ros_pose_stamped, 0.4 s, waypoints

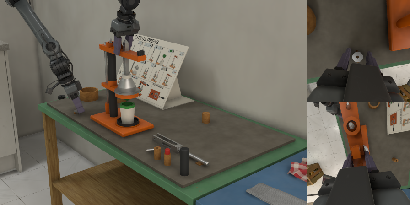R 436 -5 1095, 1 27 -96, 100 0 1, 38. L 367 247 806, 32 -11 -94, -34 -94 0, 50. Base. Camera -472 -1411 1467, 57 75 -33, 80 -60 -1
right_pose: {position: {x: 0.4355, y: -0.0055, z: 1.0951}, orientation: {x: -0.699, y: -0.703, z: -0.098, w: 0.092}}
right_gripper: {position: 0.0377}
left_pose: {position: {x: 0.3673, y: 0.2466, z: 0.8057}, orientation: {x: 0.970, y: -0.171, z: 0.170, w: 0.029}}
left_gripper: {position: 0.0498}
base: {forward: 0.0000, left: 0.0000, turn_left: 0.000}

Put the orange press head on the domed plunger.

right_pose: {position: {x: 0.4355, y: -0.0054, z: 1.0941}, orientation: {x: -0.701, y: -0.701, z: -0.097, w: 0.090}}
right_gripper: {position: 0.0487}
left_pose: {position: {x: 0.3672, y: 0.2467, z: 0.8059}, orientation: {x: 0.970, y: -0.171, z: 0.170, w: 0.028}}
left_gripper: {position: 0.0099}
base: {forward: 0.0002, left: 0.0000, turn_left: 0.000}
